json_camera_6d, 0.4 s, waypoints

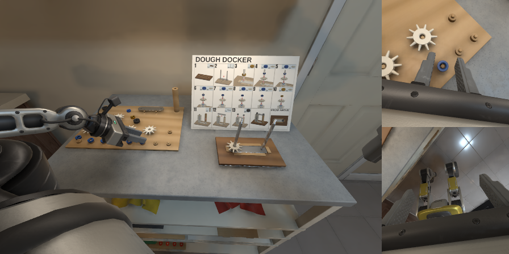R 259 48 136, 0 77 64, 82 37 -44, 110. L -186 35 526, 58 28 76, 57 53 -63, 35. Base. Head 35 40. Camera 412, 0 -77 -64
{"right": {"position": [0.259, 0.048, 0.136], "rotation": [0.575, -0.525, 0.628, 0.818, 0.369, -0.441], "gripper": 0.110}, "left": {"position": [-0.186, 0.035, 0.526], "rotation": [0.580, -0.801, -0.147, 0.569, 0.528, -0.630], "gripper": 0.035}, "base": [0.000, 0.000, 0.000], "head": [0.612, 0.697]}

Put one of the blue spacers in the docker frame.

{"right": {"position": [0.259, 0.048, 0.136], "rotation": [0.575, -0.525, 0.628, 0.818, 0.369, -0.441], "gripper": 0.110}, "left": {"position": [-0.186, 0.048, 0.537], "rotation": [0.581, -0.801, -0.147, 0.569, 0.528, -0.631], "gripper": 0.031}, "base": [0.000, 0.000, 0.000], "head": [0.612, 0.697]}
